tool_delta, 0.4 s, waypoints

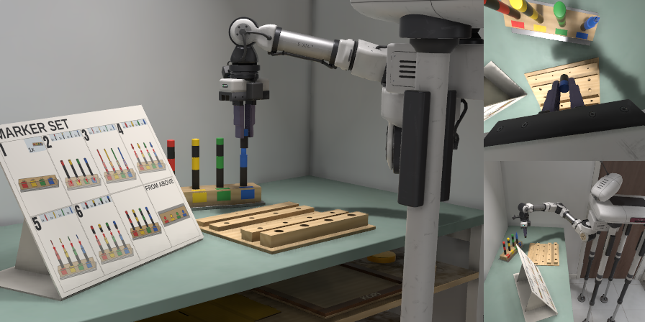R 7 240 1785, 0 100 -2, 76 1 65, 17. Base. Camera 429, 0 17 99, 100 -1 0

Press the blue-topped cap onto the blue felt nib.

R584572473500500500483 B500500500
